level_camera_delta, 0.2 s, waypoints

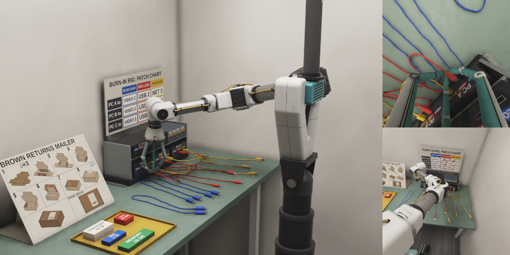R -170 726 2087, -6 99 9, -92 -9 37, 10, tips 0 -9 200, 15 6 199, -8 4 201. Base. Camera 781, 0 25 97, 100 0 0

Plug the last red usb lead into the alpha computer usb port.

R500500500500500500490t500502499i477494493m520497492 B500500500
